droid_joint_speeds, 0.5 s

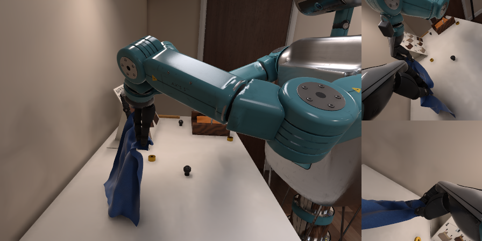R joints 67 7 -43 82 13 -106 58, 606 -106 216, 0 1 -100, 92 -39 0, 0, tips 15 39 125, 23 50 126, 4 46 125. L joints 82 19 -61 65 92 -78 -41, 569 58 219, 0 0 -100, -15 99 0, 0, tips 13 -37 125, 18 -51 125, 4 -50 125. Torso joints 346. Base. Camera 557 590 436, -14 -94 -30, -99 13 4

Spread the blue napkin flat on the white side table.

[0.89, 0.23, -0.88, -0.02, 1.12, -0.29, 1.09, 1.00, 0.000, 0.000, 0.000, 0.000, 0.000, 0.000, 0.000, 0.000, 0.000, 0.30, 0.03, 0.05, -0.04, 0.14, -0.23, 0.12, 1.00, 0.000, 0.000, 0.000, 0.000, 0.000, 0.000, 0.000, 0.000, 0.000, -0.001, 0.000, 0.000, 0.000]
